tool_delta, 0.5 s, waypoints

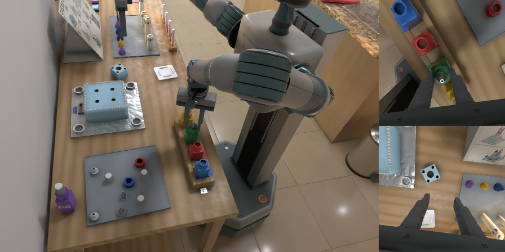R -231 699 1149, 0 100 0, -20 0 98, 56. L 84 804 695, 0 100 -1, -99 1 16, 36. Base. Camera 1767, 7 75 65, 100 -9 0

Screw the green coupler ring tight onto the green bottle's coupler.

R500500500 L500500501499500593490
